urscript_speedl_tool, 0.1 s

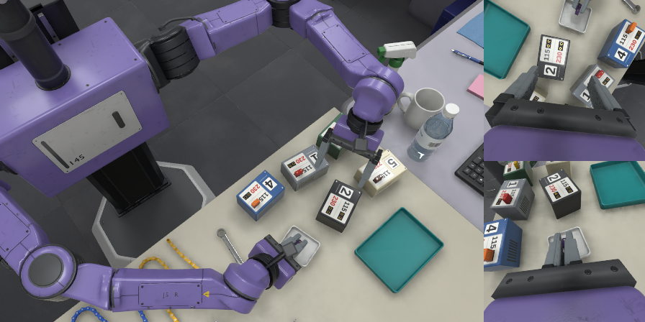R 93 850 229, 60 57 55, 67 0 -74, 9. L 193 779 375, -21 90 -38, -87 0 50, 94. Camera 897, -4 89 46, 100 4 0

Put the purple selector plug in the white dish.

speedl(in_tool([-0.014, -0.001, 0.012, 0.00, 0.00, 0.00]), a=5) # right
rq_move(255) # right
speedl(in_tool([0.005, 0.034, -0.021, 0.00, 0.00, 0.00]), a=5) # left
rq_move(0) # left
